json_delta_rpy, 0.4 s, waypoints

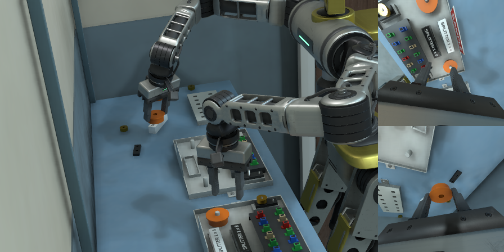R 491 -197 116, 18 -30 -94, 86 50 0, 51. L 381 262 118, 0 -1 -100, 83 -55 0, 47. Base. Camera 579 1427 897, -10 -88 -46, -98 16 -10

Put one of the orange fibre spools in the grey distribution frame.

{"right": {"position": {"x": -50.4, "y": 137.0, "z": -3.2}, "rotation": {"roll": 0.1, "pitch": 0.2, "yaw": 0.0}, "grip": 0.43}, "left": {"position": {"x": 1.0, "y": 13.8, "z": -5.8}, "rotation": {"roll": 0.2, "pitch": 0.1, "yaw": 0.0}}, "base": {"forward": -0.1, "left": 0.0, "turn_left": 0.0}}
